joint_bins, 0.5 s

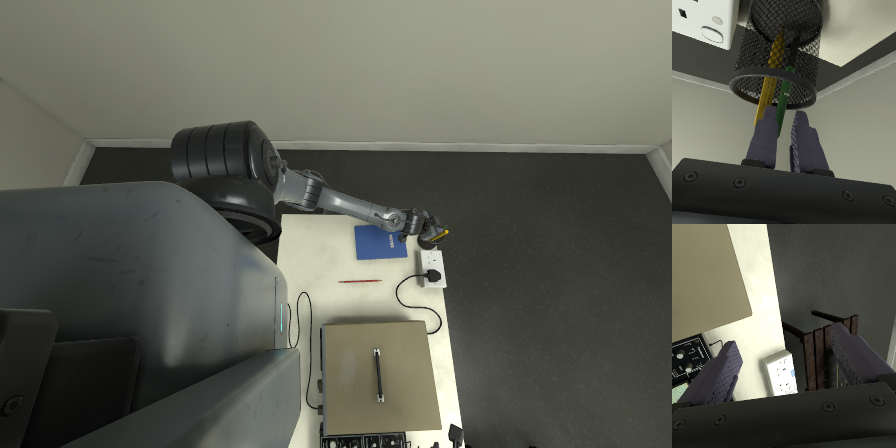R joints -15 -6 0 122 22 -76 66, 431 -260 275, 48 -2 -87, 87 -3 48, 94. L joints 5 25 -24 72 6 -28 39, 572 350 124, 73 13 -67, -18 98 -1, 18. Torso joints 663. Base. Camera 164 56 990, 3 36 -93, 100 -7 0

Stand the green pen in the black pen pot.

128 128 128 128 128 128 128 255 114 140 130 161 128 110 134 49 128 128 128 128
